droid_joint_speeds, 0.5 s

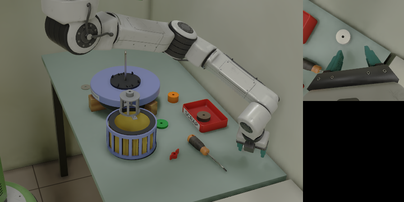R joints -56 73 109 72 -48 -75 70, 835 265 50, 9 49 -87, 98 -18 0, 66. Torso joints 482. Base. Camera 760 -981 998, -18 82 -54, 97 24 3

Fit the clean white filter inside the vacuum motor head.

[-0.46, 0.23, 0.33, 0.28, -0.07, 0.96, 1.19, 0.30, 0.001, 0.000, 0.000, 0.000]
